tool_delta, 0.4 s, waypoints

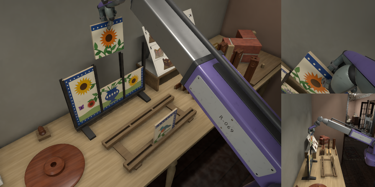R -135 387 838, 0 100 2, -71 -1 70, 3, tips 17 40 121, 23 60 122, 5 58 122, -8 29 70, -16 30 62. Base. Camera 904, 0 68 74, 100 0 0

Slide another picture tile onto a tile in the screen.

R503518508499500500497t503525487i498490497m500486493r500500497l501500502 B500500500
